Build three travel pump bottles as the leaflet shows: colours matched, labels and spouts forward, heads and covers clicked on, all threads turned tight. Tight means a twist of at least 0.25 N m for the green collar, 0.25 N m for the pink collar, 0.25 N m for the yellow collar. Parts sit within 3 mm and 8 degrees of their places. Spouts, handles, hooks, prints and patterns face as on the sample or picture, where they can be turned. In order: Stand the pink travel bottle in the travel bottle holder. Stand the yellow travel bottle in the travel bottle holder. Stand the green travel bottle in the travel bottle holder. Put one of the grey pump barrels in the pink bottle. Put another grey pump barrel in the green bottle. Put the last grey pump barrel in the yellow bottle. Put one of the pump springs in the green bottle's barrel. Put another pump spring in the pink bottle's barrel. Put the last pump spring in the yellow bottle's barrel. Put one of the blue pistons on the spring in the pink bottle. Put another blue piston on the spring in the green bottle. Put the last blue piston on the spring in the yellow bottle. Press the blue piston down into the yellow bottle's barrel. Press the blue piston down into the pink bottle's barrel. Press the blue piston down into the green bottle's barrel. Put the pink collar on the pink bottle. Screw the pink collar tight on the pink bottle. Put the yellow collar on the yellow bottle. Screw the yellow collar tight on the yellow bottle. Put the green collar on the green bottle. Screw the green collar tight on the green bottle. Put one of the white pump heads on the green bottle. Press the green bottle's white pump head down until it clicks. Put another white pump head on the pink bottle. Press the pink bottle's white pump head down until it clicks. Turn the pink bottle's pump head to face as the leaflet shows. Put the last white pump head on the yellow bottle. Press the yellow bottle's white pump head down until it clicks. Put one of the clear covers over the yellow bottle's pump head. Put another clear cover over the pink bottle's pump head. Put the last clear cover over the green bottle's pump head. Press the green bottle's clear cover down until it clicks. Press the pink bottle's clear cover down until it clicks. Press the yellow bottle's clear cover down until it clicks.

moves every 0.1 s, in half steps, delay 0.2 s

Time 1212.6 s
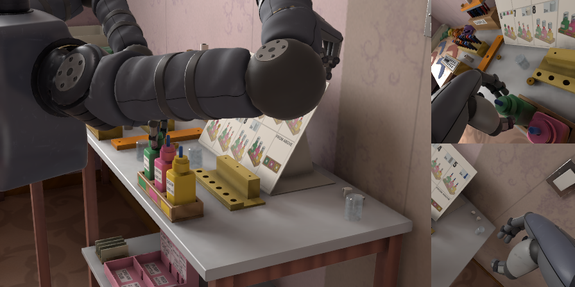C520 R540566523500600500578500562037t515521625i524573625m506573625r490540566l479539560e520543430 L467616584500600500489500401038t515480625i524427625m506427625r490460566l478461560e428538622

hold
hold
L500502500
L500502500498502500500
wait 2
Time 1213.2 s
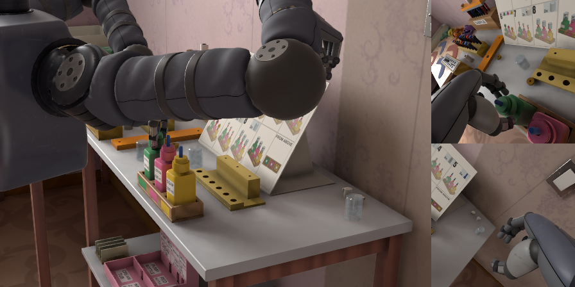C520 R540566523500600500578500562037t515521625i524573625m506573625r490540566l479539560e520543430 L467616584500600500489500401038t515480625i524427625m506427625r490460566l478461560e428538622

hold
hold
L498500500502500500500
hold
hold
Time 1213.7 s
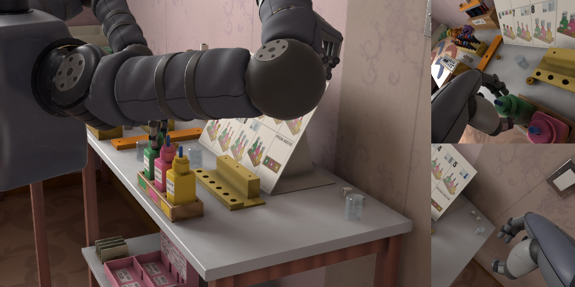C520 R540566523500600500578500562037t515521625i524573625m506573625r490540566l479539560e520543430 L467616584500600499488499401038t515480625i524427625m506427625r490460566l478461560e427538622

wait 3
L500498498
L501498498
hold
hold
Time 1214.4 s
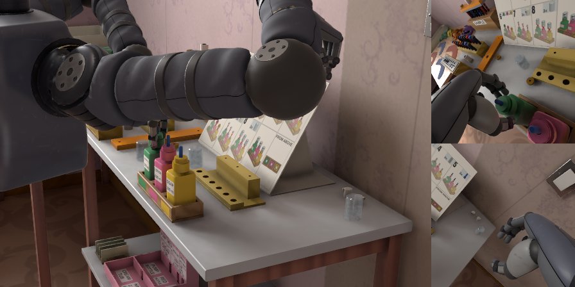C520 R540566523500600500578500562037t515521625i524573625m506573625r490540566l479539560e520543430 L467616584500600500488500401038t515480625i524427625m506427625r490460566l478461560e428538622

hold
hold
hold
L499500502
L499502502
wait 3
